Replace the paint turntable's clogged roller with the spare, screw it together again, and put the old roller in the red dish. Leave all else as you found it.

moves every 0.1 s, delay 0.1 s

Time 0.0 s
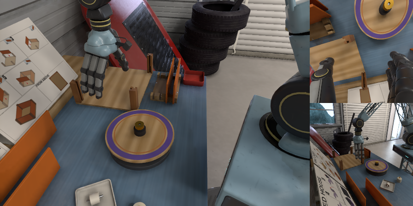C540 R461594404500600500449500414152t500408676i530590678m500590678r470590678e547453374

hold
Ri500503499r500503499
Ri500513494r500513494
Ri500520490r500520490
Ri500527483r500527483
Ri500521485r500521485
Ri500513490r500513490
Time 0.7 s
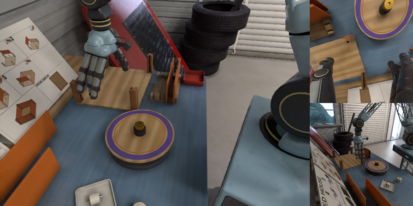C540 R461594404500600500449500414152t500407676i530615665m500590678r470615665e547453374

Ri500507494r500507494
hold
hold
R501499498500507500500t500504500m500497500
R503497496500518500500t500507500m500493500
R506495491500530500500t500510500m500490500
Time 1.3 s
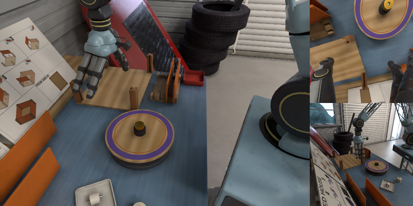C540 R461594404500600500446500416152t500408676i530625657m500589678r470625657e547453374

R509496487500540500500t500510499m500490499
R510497486500545500500t500509499m500490499
R510498487500545500500t500508500m500490500
R510498487500544500500t500507500m500490500
R510499486500544500500t500506500m500490500
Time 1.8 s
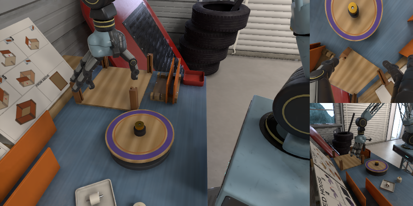C540 R465593398500600500405500469126t500423676i530625657m500573678r470625657e548449365

R510499486500544500500t500507500m500489500
R510499486499544500500t500507500m500489500
R510499487499544500500t500508499m500489500
R510499487500544500500t500509499m500489500
R510500486500543499500t500509500m500489500
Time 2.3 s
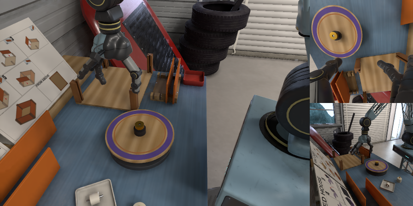C540 R470592391500600500412500547100t500433676i530625657m500556678r470625657e551447356

R509500486500542499500t500509500m500488500
R509500487500542500500t500509500m500488500
R509500487500542500500t500509500m500488500
R510500487500542500500t500509500m500489500
R509500487500542500500t500510500m500495500
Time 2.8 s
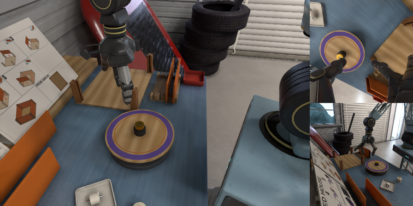C540 R475592384500600500469500595070t500445676i530625657m500538678r470625657e554445349

R509501487500541500500t500511500m500496500
R509501487499541500500t500512500
R509501488499541500500t500512500m500498500
R509501488500541500500t500502500m500496500
R509502488500540500500t500501500m500499500
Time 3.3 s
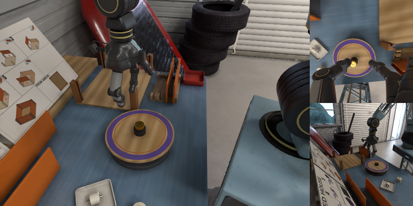C540 R480593377500600500543500590048t500461676i530625657m500531678r470625657e557443344

R509503487500540500500t500502500
R509503488500541500500t500505500
R509503488500541499500t500505500
R508505488499541500500t500507498i500497502m500489497r500497502
R508506489500540500500t500502500i500500501m500501500r500500501
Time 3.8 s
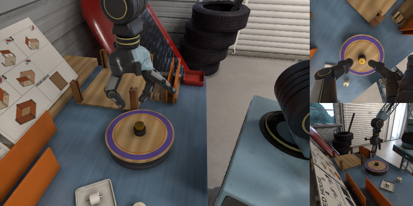C540 R485594371500600500592500538042t500465676i530625657m500530678r470625657e560442341

R506505492500529500500t500501500m500503501
R503502496500515500500i500502499r500502499
R501501499500506500500
R501501499500504500500
R501502499500505500500
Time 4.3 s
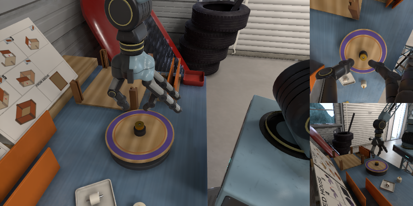C540 R487596368500600500600500495040t500467676i530625656m500530678r470625656e561442339

R501502499500505500500
R501502499500504500500
R500501499500504500500
R500501500500505500500
R501501500500505500500
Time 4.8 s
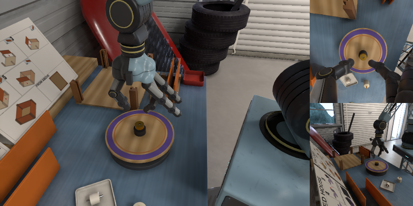C540 R487597367500600500599500487040t500467676i530625657m500530678r470625657e561442339

R501502499499505500500
R501501499500505500500
R500501500500505500500
R501501499500505500500
R501502499500505500500e495501493
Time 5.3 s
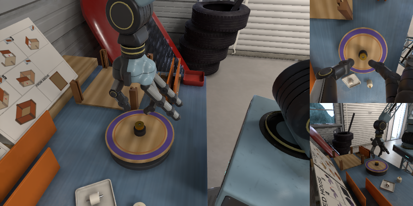C540 R488597367500600500598500478040t500467676i530625657m500530678r470625657e560442339

R501502499500505500500e494501489
R500502498500505500500e493501487
R501502499500505500500e494502487
R501501500500505500500e495502488
R501501499500505500500e496502489
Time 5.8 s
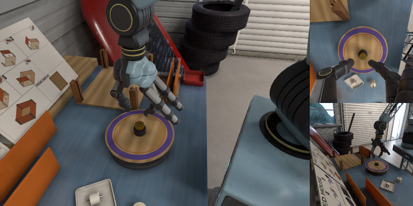C540 R488598366500600500595500469040t500467676i530625657m500530678r470625657e558442334

R500502499500505500500e495502489
R500508500500507500500e489504488
R500513500500508500500e483505488
R500511500500506500500
hold
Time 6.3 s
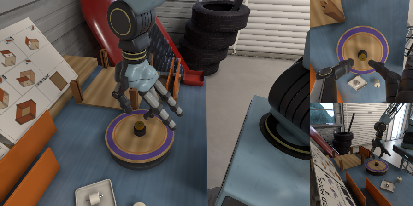C540 R488601366500600500591500459040t500467676i530625657m500530678r470625657e553444328

R501500500
hold
hold
hold
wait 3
R502506498e493502494
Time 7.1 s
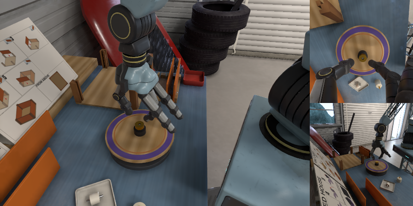C540 R488603366500600500590500457040t500467676i530625657m500530678r470625657e552444328

R503513496e485505489
R503519496500500499500e478508486
R501520498e476510487
R501517500e480509491
R500512500
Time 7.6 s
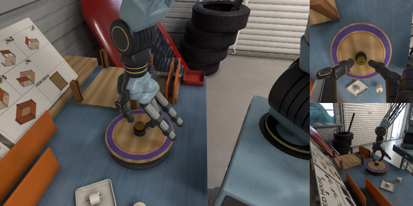C540 R489610364501600500590499457040t500467676i530625657m500530678r470625657e544447323

R500506501
hold
hold
hold
Rt500503500m500496500
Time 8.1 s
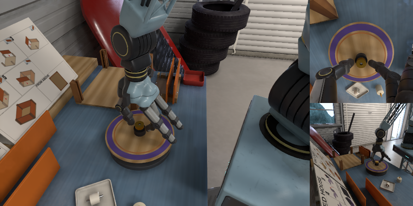C540 R489613365500600500590500457040t500467676i530625657m500530678r470625657e540449322

Rt500504500m500494500
Rt500504500
Rt500504501m500494500
Rt500504501m500494500
Rt500505500m500494500
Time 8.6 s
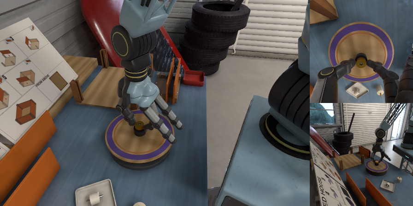C540 R489613365500600500590500457028t500472676i530625657m500524678r470625657e540449322

Rt500506500m500500499
R500500500t500507498i500498501m500489496r500498501
Rt500513495i500495504m500477491r500495504
Rt500519492i500493506m500469486r500493506
R500500500500496500500i500492506r500492506
R500499500500489500500i500492506m500470487r500492506
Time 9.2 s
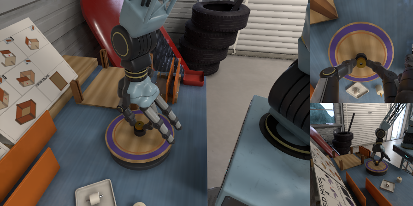C540 R489613365500600500590500457023t500475676i530619662m500521678r470619662e540449322

R500499500500479500500t500519493i500492506r500492506
R500499500500469500500i500492505r500492505
R500499500500460500500i500492505r500492505
R501499500500454501500i500492505r500492505
R500499500500451501500i500492505r500492505
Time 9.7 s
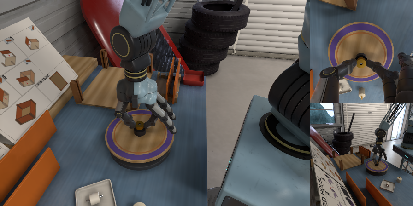C540 R489613365501600500600499506023t500475676i530606670m500521678r470606670e542448326

R500499500500450500500i500492504r500492504
R500499499500451500500
R501499499500451500500
R501499500500451500500i500497501r500497501
R501499500500451500500
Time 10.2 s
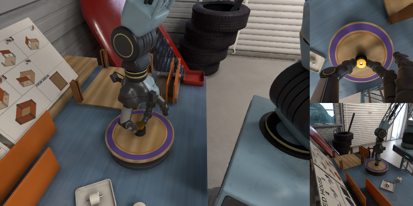C540 R489613365500600501558499581023t500475676i530597675m500521678r470597675e545447333

R501499500499451500500
R501499500499451500500
R501499500500452500500
R501499499500452500500
R501499500500452500500
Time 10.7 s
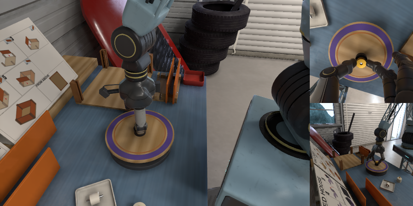C540 R489613365500600501474499597023t500476676i530595676m500521678r470595676e547446339

R501499500499453500500
R501499500499453500500
R501499500500453500500
R501499500500453500500
R501499500500453500500
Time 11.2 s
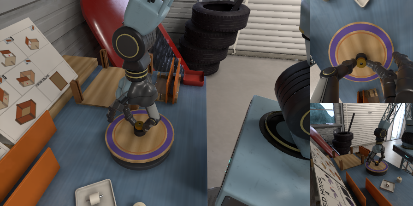C540 R489613364499600500410499544023t500476676i530595676m500522678r470595676e548446344

R501499500500453499500
R501499500500453499500
R501499500500453499500
R501499500500453500500
R501499500500453500500
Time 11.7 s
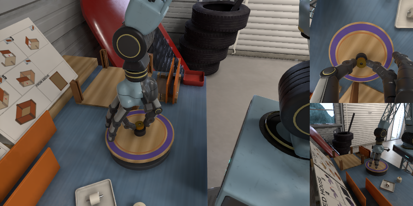C540 R489613364500600500408500461023t500476676i530595676m500522678r470595676e550446349

R501499501500453500500
R500499501500452499500
R500499500500451499500
R500499500500451500500
R501498500500451500500
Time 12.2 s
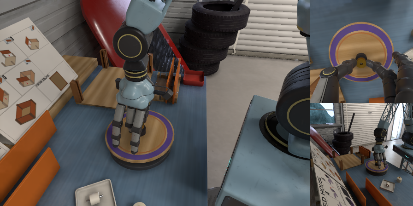C540 R489613364500600500470500405023t500476676i530595676m500522678r470595676e551446354

R501499500500451500500
R500499500500450500500
R500499500500450500500
R500499500500451500500
R500498500500451500500
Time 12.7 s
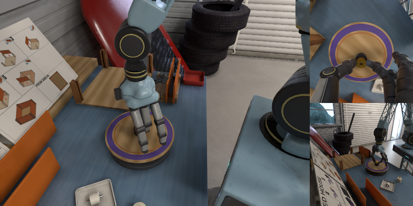C540 R489612364500600500556500417023t500476676i530595676m500521678r470595676e553447360

R500499500500450500500
R500499500500449501500
R500499500500460501500
R500499500500480500500
R500499500500495500500
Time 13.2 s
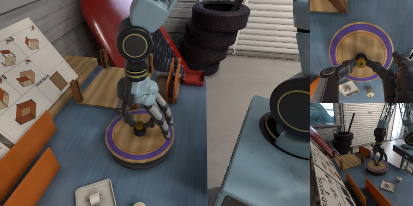C540 R489612365500600500598500482023t500476676i530595676m500521678r470595676e555448368

hold
hold
R500499500500500500500t500510497m500484495
R500499500500499500500t500501500m500499500
Rt500499500m500501500
hold
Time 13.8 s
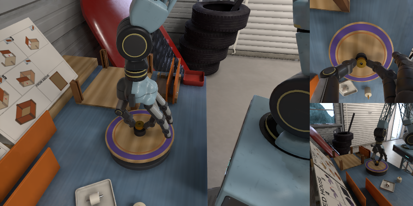C540 R489612365500600500599500484024t500475676i530595676m500522679r470595676e555448368

R501499500500503500500t500499499m500500499
R501499500500509500500m500500499
R500500500500526500500t500496499i500502499m500504499r500502499
R500500500500542500500t500494500i500515492m500505500r500515492
R500500500500549500500t500495500i500517491r500517491
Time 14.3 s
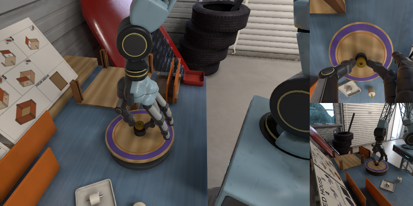C540 R489612365500600500595500468029t500472676i530595676m500525678r470595676e555448367

R500500500500549500500t500499500i500516490r500516490
R500500500500549500500i500515489r500515489
R500500500500549500500i500512491r500512491
R501499500500549500500i500509493r500509493
R500500500500549500500
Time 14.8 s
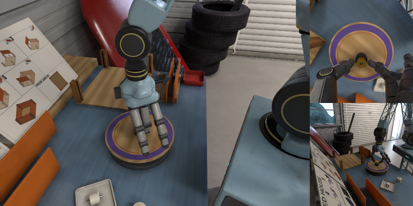C540 R489612365500600500535500406037t500469676i530620661m500528678r470620661e553446359

R500500500500549500500
R500500500500549499500
R500499500500549500500
R500500500500548500500
R500500500500548500500
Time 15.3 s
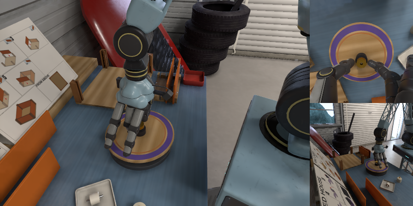C540 R489612365500600500449500414036t500469676i530624657m500528678r470624657e552446353

R500500500500548500500
R500500500500548500500
R501500500500547500500
R500500500500547500500
R500500500500547500500
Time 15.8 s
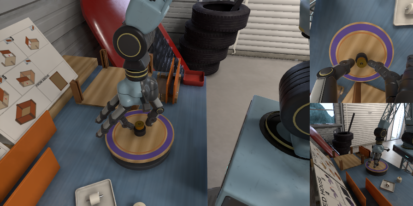C540 R489612365500600500401500483036t500469676i530624657m500528678r470624657e550446349

R500500500500547500500
R500500500500546500500
R500499499500546500500
R500499499500546500500
R500500500500547500500
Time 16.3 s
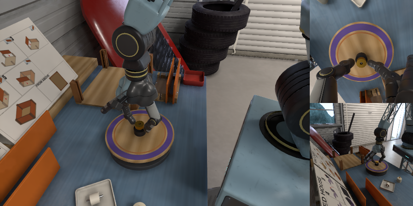C540 R489612365500600500422500563036t500469676i530624657m500528678r470624657e549446344

R500501500500547500500
R500500500500547500500
R500500500500547500500
R500500500500547500500
R500500500500548500500
